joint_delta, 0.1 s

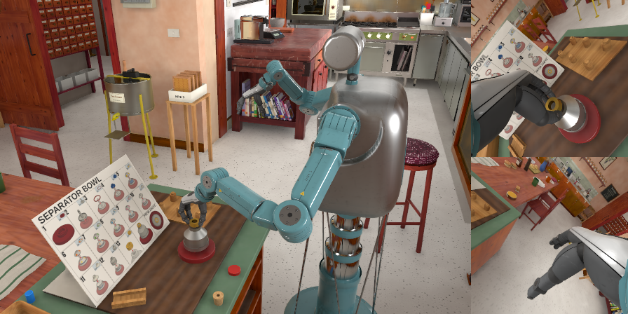R joints 56 37 -31 120 42 -109 44, 486 -219 1130, 0 0 -100, 100 0 0, 96, tips 15 -12 123, 21 106 124, 4 106 125. L joints 13 55 -12 108 47 -64 14, 467 372 940, -1 1 -100, -99 16 1, 28, tips 16 -23 124, 22 -66 125, 4 -66 125. Torso joints 379. Base. Camera -87 1302 1697, 36 -83 -44, -92 -39 -1

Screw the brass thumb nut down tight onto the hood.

R500500500499500500500500 L554538459401752542140485t500485496i499511497m500504499 B500500500
